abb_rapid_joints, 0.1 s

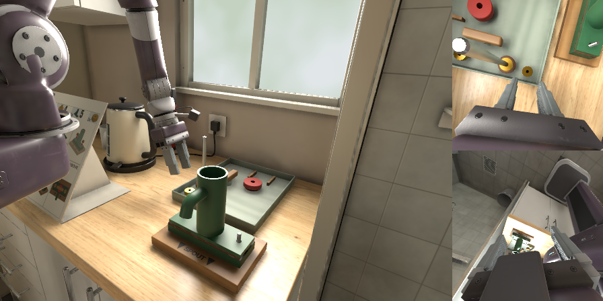R joints 4 7 -6 133 34 51 26, 341 -111 324, 3 43 -90, -80 -53 -28, 94. L joints 101 23 43 99 -129 -26 -147, 71 511 86, 34 2 -94, 6 -100 0, 41. Torso joints 861. Base. Camera 493 44 375, -47 81 -35, 85 52 6
T_ROB_R: MoveAbsJ [4.2,7.0,-5.6,133.0,34.0,51.1,26.4], vmax, fine, tool0;
T_ROB_R: g_MoveTo 94.0;
T_ROB_L: MoveAbsJ [101.4,23.4,43.1,99.3,-129.2,-25.7,-146.5], vmax, fine, tool0;
T_ROB_L: g_MoveTo 40.9;
Set_torso [860.7];
Set_base [0.0,0.0,0.0];

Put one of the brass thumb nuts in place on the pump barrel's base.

T_ROB_L: MoveAbsJ [100.9,23.9,43.7,98.7,-128.2,-25.3,-147.0], vmax, fine, tool0;
Set_base [0.0,0.1,0.0];
